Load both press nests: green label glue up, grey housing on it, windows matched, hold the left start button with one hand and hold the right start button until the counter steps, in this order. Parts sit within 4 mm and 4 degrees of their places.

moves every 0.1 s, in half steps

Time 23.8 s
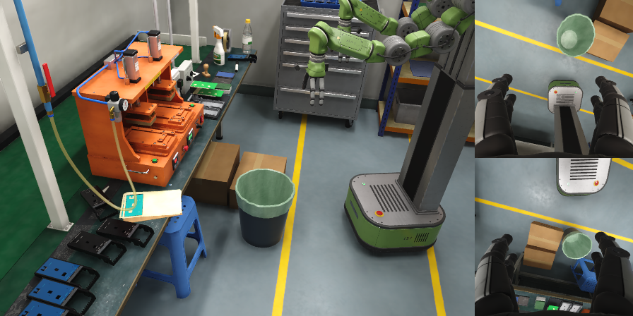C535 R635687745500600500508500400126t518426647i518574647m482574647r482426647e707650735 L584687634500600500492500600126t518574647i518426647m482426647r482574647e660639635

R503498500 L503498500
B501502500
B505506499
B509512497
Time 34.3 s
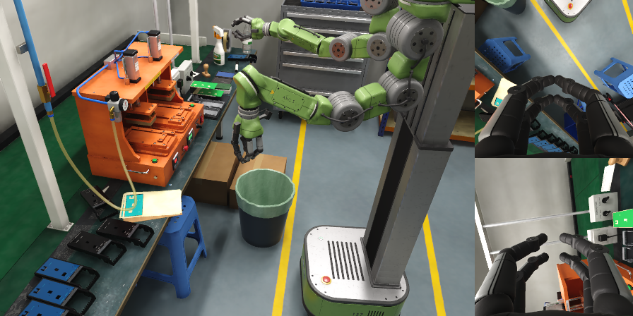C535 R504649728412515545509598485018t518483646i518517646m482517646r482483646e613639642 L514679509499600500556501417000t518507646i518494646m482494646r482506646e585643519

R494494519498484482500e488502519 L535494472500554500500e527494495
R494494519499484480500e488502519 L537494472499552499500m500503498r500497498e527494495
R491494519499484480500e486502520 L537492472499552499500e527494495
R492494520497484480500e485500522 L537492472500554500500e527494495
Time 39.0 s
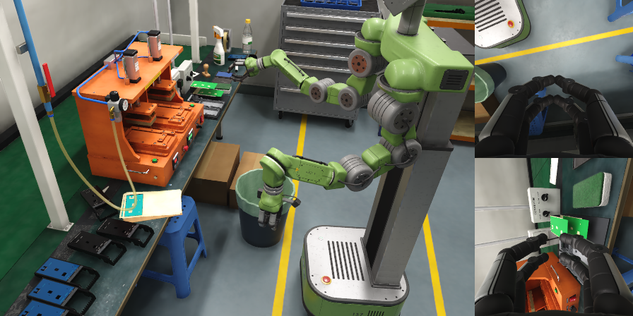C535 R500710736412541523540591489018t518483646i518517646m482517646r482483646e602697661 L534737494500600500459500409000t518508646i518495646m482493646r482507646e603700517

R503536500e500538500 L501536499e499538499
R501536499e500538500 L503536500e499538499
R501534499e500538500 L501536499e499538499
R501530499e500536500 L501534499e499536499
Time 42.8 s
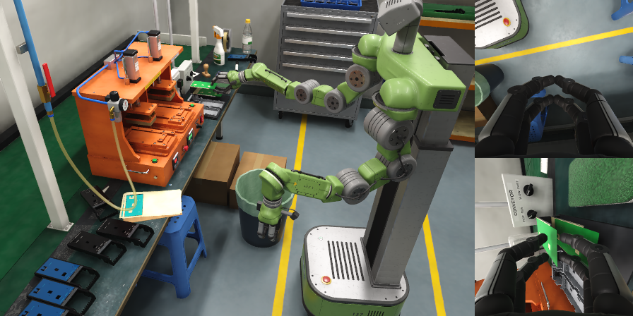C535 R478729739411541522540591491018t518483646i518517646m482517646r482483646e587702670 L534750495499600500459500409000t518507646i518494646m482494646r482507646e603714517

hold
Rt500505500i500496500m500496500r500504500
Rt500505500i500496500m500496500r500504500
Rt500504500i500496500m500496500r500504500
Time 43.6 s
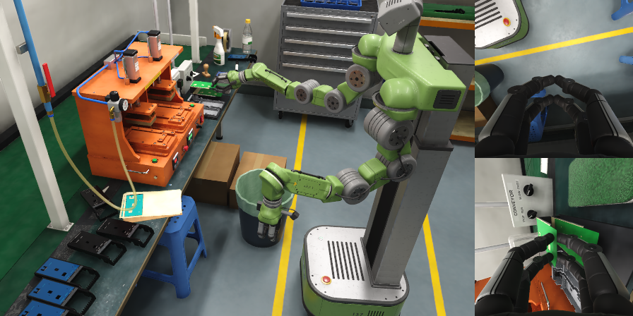C535 R478729739411541522540591491000t518494647i518509647m482508647r482492647e587702670 L534750495499600500459500409000t518507646i518494646m482494646r482506646e603714517

R501492499t500503499i500496499m500497499r500503499 Lr500497498
R501486499t500508497i500490495m500491496r500508496
R501480499499498501500t500512494i500484492m500486492r500513492
R504470498t500512494m500485492r500514492
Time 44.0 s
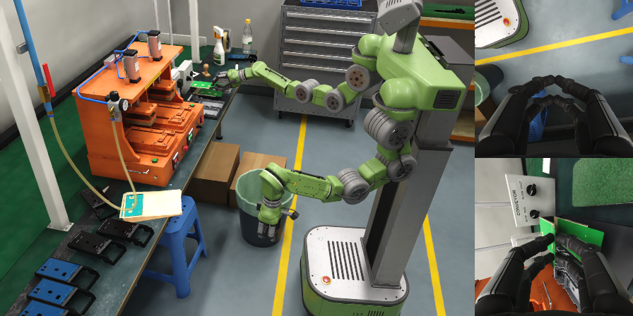C535 R478727739411541521539591491000t518495647i518507646m482507646r482494646e587701670 L534750495500600500459500409000t518507646i518494646m482493646r482506646e603714517

R508458497t500511494
R515444495t500510495
R525436494
R539434487503498500500r500513494
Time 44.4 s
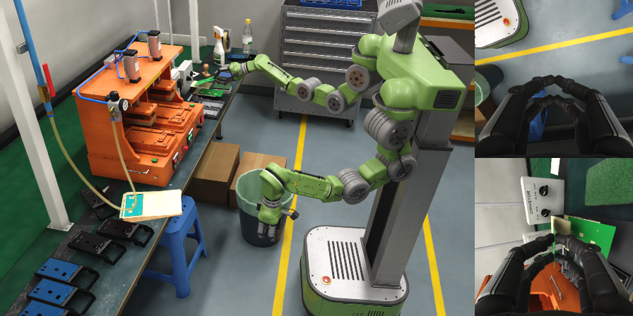C535 R481716739411540521539591490000t518496646i518507646m482506645r482494645e589699669 L534750495499600500459500409000t518507646i518494646m482493646r482507645e603714517

R552434480506498500500
R557438466516494498500
R551446446528486496500
R532458428545478493500
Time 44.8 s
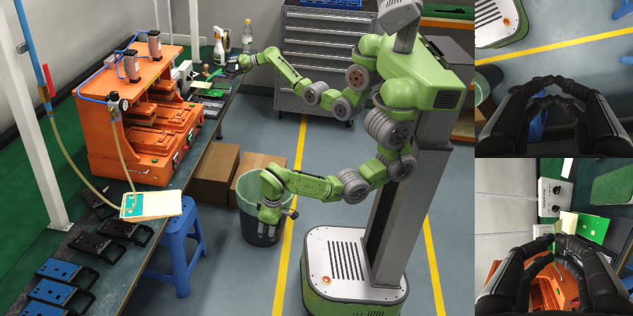C535 R491704733411539522540592500000t518496646i518507646m482506645r482494645e596702663 L534750495500600500459500409000t518507646i518494646m482493646r482507645e603714517

R509468412562472490500
R494476404575468488500 Lt500498499
R487484403579468486500
R484486403580468485500e504534452
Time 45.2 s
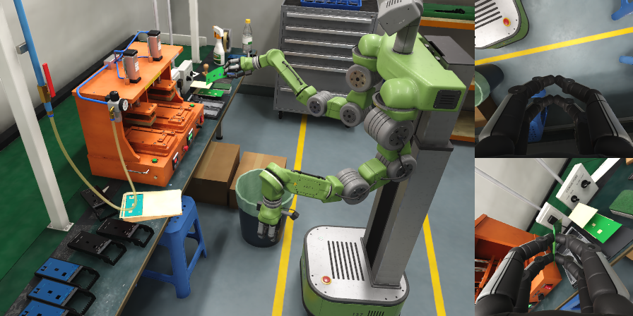C535 R492698712409536522542571557000t518496646i518507646m482506645r482494645e600709651 L534750494500600500459500409000t518508646i518495646m482493646r482507645e603714517

R484486406582470486500e503534456 Li500503499e499500499
R483488407580472488500
R482486409580472488500 L501498499r500496499
R482486409580474488500
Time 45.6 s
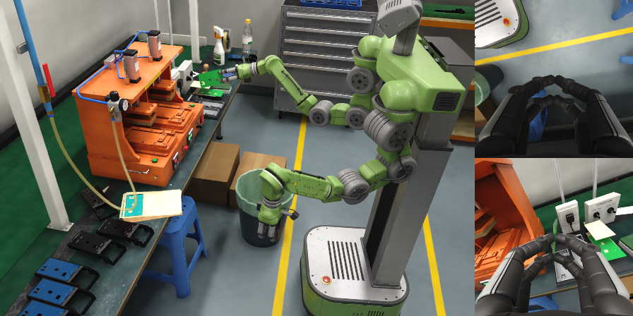C535 R488695692408532524531518593000t518496646i518507646m482506645r482494645e601715642 L534750494500600500459500409000t518508646i518494646m482493646r482507646e603714517

R480486410580476488500 Lm500504499
R479486409580476488500
R477484407582476489500
R474486405583478488500
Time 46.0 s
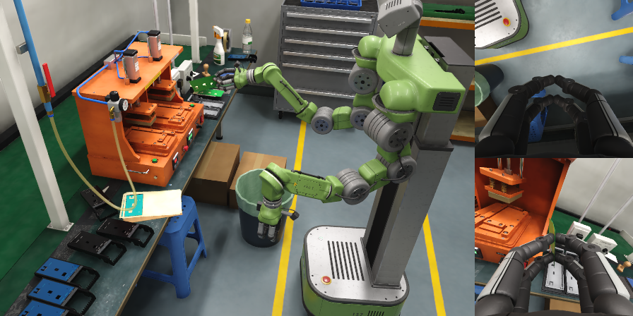C535 R483692672407526525512457590000t518496646i518507646m482506645r482494645e601719634 L534750494500600500459500409000t518508646i518494646m482493646r482506646e603714517

R472488405583480488500
R469494402582480489500
R466500396582482486500
R464506401576484486500
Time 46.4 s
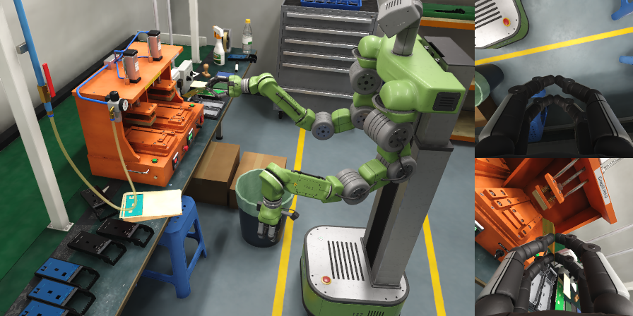C535 R476690653405520526497416554000t518496646i518507646m482506645r482494645e599721626 L534750494499600500459500409000t518508646i518494646m482493646r482506646e603714517

R466510411567486487500
R475512430552490488500
R484510452535494492500 Li500504498
R494506475518496495500
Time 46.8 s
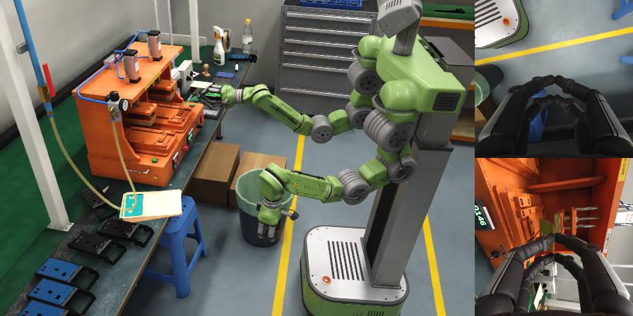C535 R469693634405517526485401507000t518496646i518507646m482506645r482494645e595721621 L534750494500600500459500409000t518508646i518494646m482493646r482506646e603714517

R498502490 Lr500497498
Lt500497499
hold
hold
hold
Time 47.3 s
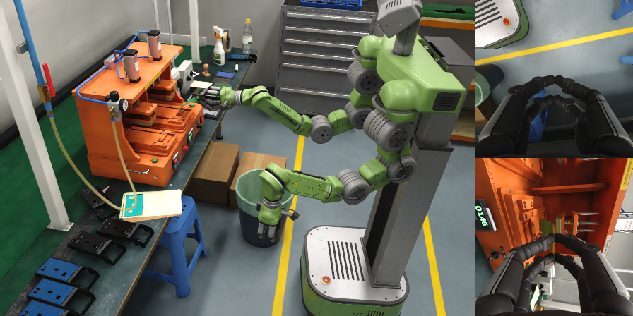C535 R469693632405517526484401505000t518496646i518507646m482506645r482494645e595721620 L534750494499600500459500409000t518507646i518495646m482494646r482507646e603714517

R503498503 Li500503499
R503498506
hold
hold
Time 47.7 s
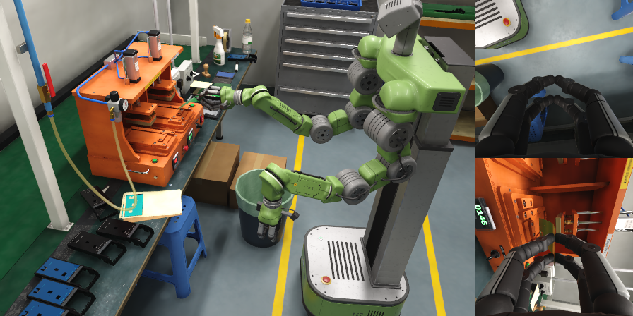C535 R469693633405517526484401505000t518496646i518507646m482506645r482494645e595721621 L534750494499600500459500409000t518507646i518494646m482494646r482507646e603714517

hold
R497504503500498500500
R492512506501494499500
R483520509501492499500
R475526512500492497500
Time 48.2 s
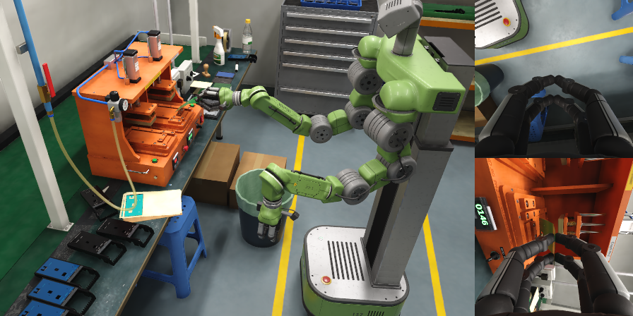C535 R466696634404518522483402504000t518496646i518507646m482506645r482494645e595721622 L534750494499600500459500409000t518507646i518494646m482494646r482507646e603714517

R466526512498494490500
R464522510497496486500
R464518510497498483500
R464516510495498479500
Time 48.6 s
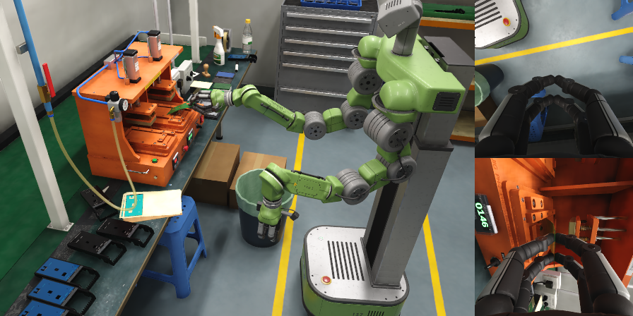C535 R458702636406527519473404505000t518496646i518507646m482506645r482494645e587717623 L534750494499600500459500409000t518507646i518494646m482494646r482507646e603714517

R464508510495500476500
R464504510495500473500
R466502510493500472500
R466500510493500472500
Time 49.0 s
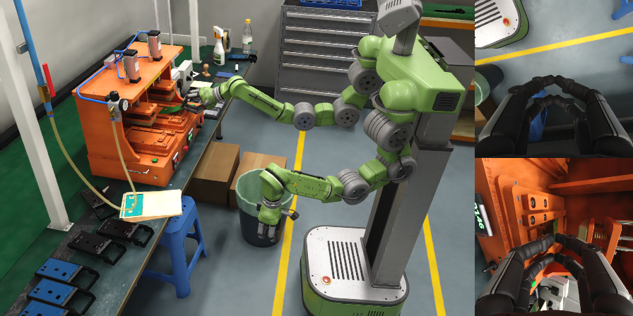C535 R451704638412543518458410508000t518496646i518507646m482506645r482494645e575706625 L534750494499600500459500409000t518507646i518494646m482494646r482507646e603714517

R471498508496500475500 Lt500498499
R475496506496500477500
R485498505495500485500
R492496503497500492500
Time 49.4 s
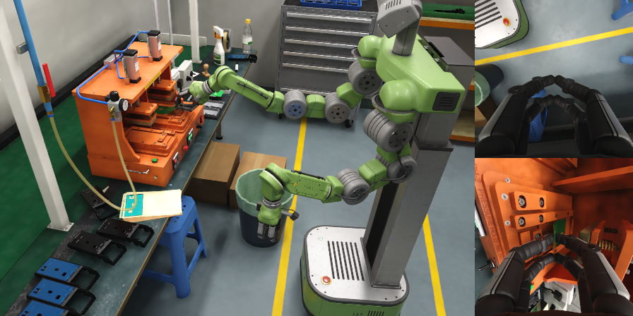C535 R444705640421560516441420512000t518496646i518507646m482506645r482494645e566694626 L534750494499600500459500409000t518507646i518494646m482494646r482507646e603714517

hold
Rt500511494m500487494
hold
R503498500500500500500
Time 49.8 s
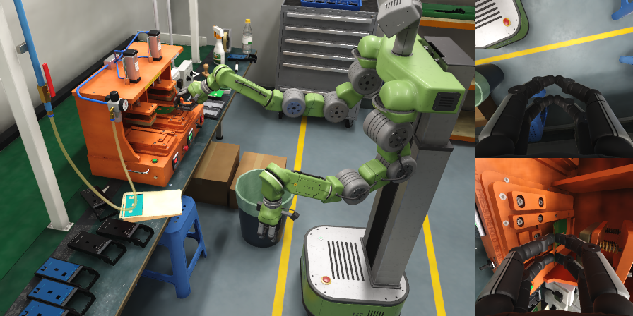C535 R444705640422561516440421512000t518496646i518507646m482506645r482494645e565693626 L534750494499600500459500409000t518507646i518494646m482494646r482507646e603714517

Rt500508496i500489495m500490495r500510495
R501498501500500497500t500503499i500496499m500497499r500503499
R503500500t500499500i500501500m500501500r500499500
R504500501498500496500t500499500m500501500r500499500
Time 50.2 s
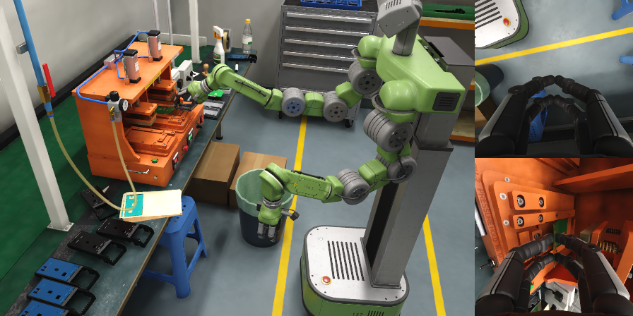C535 R444705640423562516439422512000t518495646i518508646m482507646r482493646e564692626 L534750494500600500459500409000t518507646i518494646m482494646r482507646e603714517

R506500500498500493500t500498500i500502500m500502500r500498500 Lr500496499
R506498500498500490500t500498500i500503500m500502500r500498500
R507502498498500487500t500493500i500506500m500505500r500494500
R507500498498500487500t500488500i500513500m500511500r500489500
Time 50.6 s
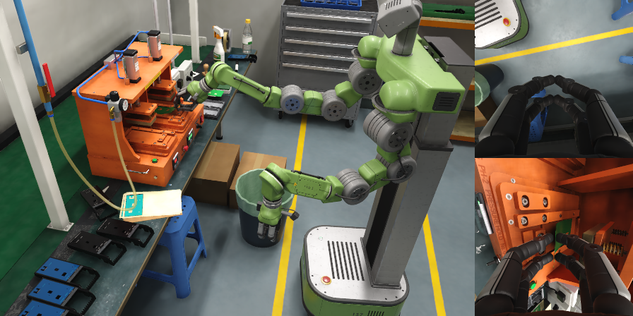C535 R444705639428568515433426513003t518491646i518511646m482510646r482490646e563688626 L534750494499600500459500409000t518507646i518494646m482494646r482507646e603714517

R507502498498500487500t500484500i500520499m500516500r500484500
R508500500497500489500t500482500i500526499m500519501r500481501
R508500500497500489500t500482500i500528498m500520501r500480501
R507500501497500489500t500482500i500529496m500519500r500481500
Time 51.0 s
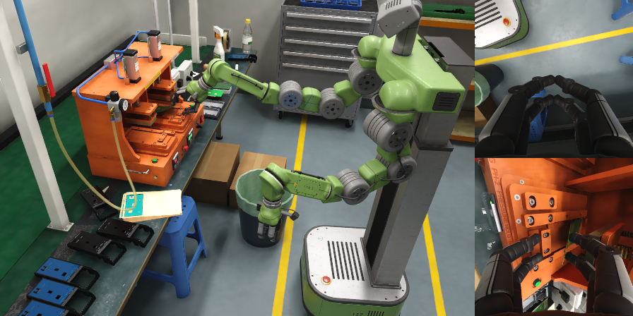C535 R446707639435574513427433514047t518470646i518533645m482529647r482470647e561684627 L534750494499600500459500409000t518507646i518494646m482494646r482507646e603714517

R504498501497500489500t500482500i500533496m500520500r500481500
R503502500497500489500t500475500i500539494m500526499r500475499 Lm500503498
R500502500497500492500t500481499i500544492m500533497r500469499
R499502501497500492500t500471499i500548490m500539495r500471499
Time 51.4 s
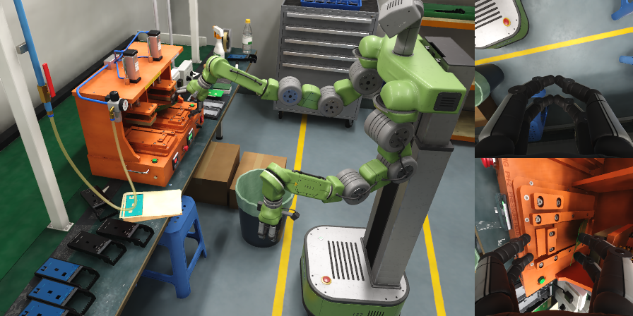C535 R449707639440579512422439514082t518449647i518547645m482544648r482457647e559680627 L534750494499600500459500409000t518507646i518494646m482494646r482507646e603714517

R496504502497502492500t500478499i500552486m500544491r500463497 Lt500497499m500503499
R492502503497502492500t500487500i500551482m500547486r500466495
R485498505497502492500t500495501i500546480m500541484r500491499
R482494505r500502501
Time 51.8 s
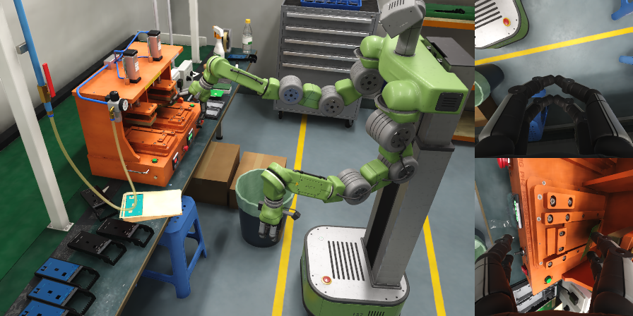C535 R452709638445583510419444515126t518426646i518569648m482569649r482420644e559679627 L535750494499600500459500409000t518507646i518494646m482493646r482506646e603714517

R479492505498504493500t500499500i500535480m500530483r500506502
R479488505m500527483
R483482503497502494500m500524484
R486484503497500494500
